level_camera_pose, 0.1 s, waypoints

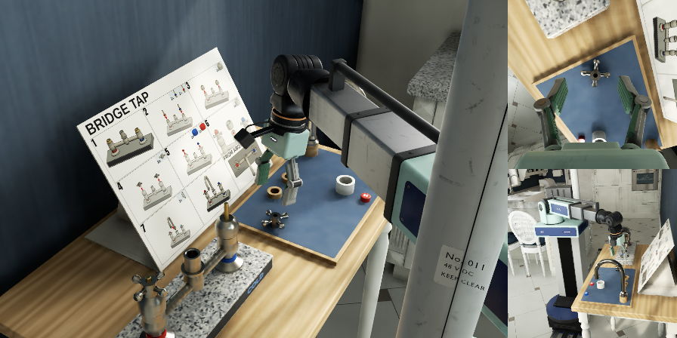R 42 618 863, -15 98 -11, -59 0 81, 71. Camera 724, 0 55 83, 100 0 0
R510654466485598489441500581071

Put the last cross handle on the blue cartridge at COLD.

R511663467486599490442500582071
